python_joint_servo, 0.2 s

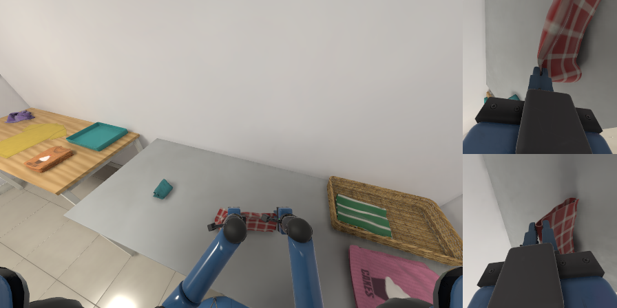R joints 0 -15 134 0 -80 90, 455 -213 970, 62 1 -78, -78 -1 -62, 13. L joints -44 -1 120 -26 -90 -52, 454 -10 970, 62 1 -79, -79 -1 -62, 3. Torso joints 723. Base. Head 0 42. Camera 112 0 1656, 74 0 -67, 0 -100 0
right.servo_j([-0.001, -0.269, 2.330, 0.008, -1.391, 1.565])
right.gripper.move(0.013)
left.servo_j([-0.765, -0.012, 2.089, -0.446, -1.567, -0.915])
left.gripper.move(0.003)
torso.move(0.723)
base.move(0.000, 0.000, 0.000)
head.move(0.000, 0.734)

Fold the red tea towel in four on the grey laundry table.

right.servo_j([-0.011, -0.219, 2.248, -0.005, -1.384, 1.570])
right.gripper.move(0.006)
left.servo_j([-0.721, 0.018, 2.014, -0.410, -1.531, -0.932])
left.gripper.move(0.005)
head.move(0.000, 0.736)
